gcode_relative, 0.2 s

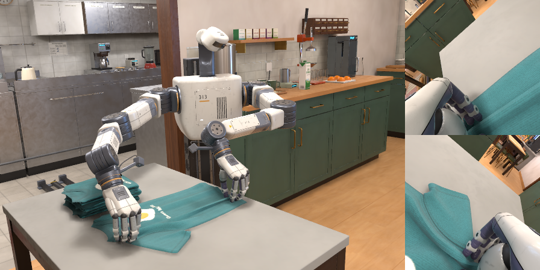R 753 -417 816, 1 1 -100, 92 40 1, 19, tips 15 16 124, 21 48 125, 4 52 125, -12 48 122, -28 49 109. L 609 -83 816, 2 0 -100, -92 -40 -2, 19, tips 15 -16 124, 21 -49 125, 4 -51 125, -12 -47 121, -28 -49 109. Base. Camera 1698 -448 1313, -94 24 -24, 25 97 -4

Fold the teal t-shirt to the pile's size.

T1 G91 G1 X0.0 Y0.0 Z0.0 A0.0 B0.0 C0.0 S15.5
T1 M100 (middle) 0.0 -3.3 0.1
T2 G91 G1 X0.0 Y0.0 Z0.0 A0.0 B0.0 C0.0 S15.8
T2 M100 (middle) 0.0 3.7 -0.4
